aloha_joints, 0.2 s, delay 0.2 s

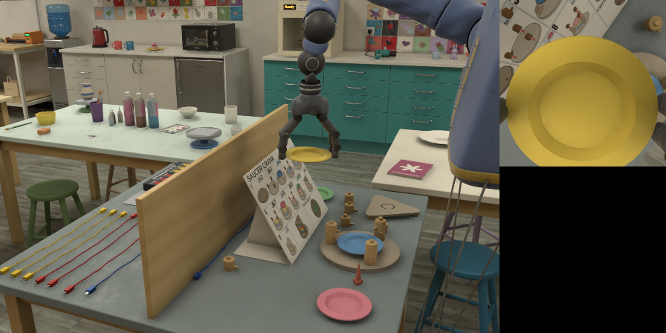R joints 114 12 -111 122 -65 12 -10, 563 76 319, 1 -1 -100, -88 -47 -1, 133, tips 0 -79 177, 15 76 178, -15 77 179. Torso joints 784. Base. Camera 228 1478 786, 33 -88 -34, -94 -34 -2
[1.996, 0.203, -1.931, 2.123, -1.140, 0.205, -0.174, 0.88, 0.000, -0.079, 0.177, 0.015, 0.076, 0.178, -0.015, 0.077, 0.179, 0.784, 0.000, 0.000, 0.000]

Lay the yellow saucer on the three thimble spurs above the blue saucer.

[1.874, 0.148, -1.978, 2.249, -1.114, 0.020, 0.044, 0.78, 0.000, -0.070, 0.179, 0.015, 0.067, 0.180, -0.015, 0.070, 0.180, 0.784, 0.000, 0.000, 0.000]
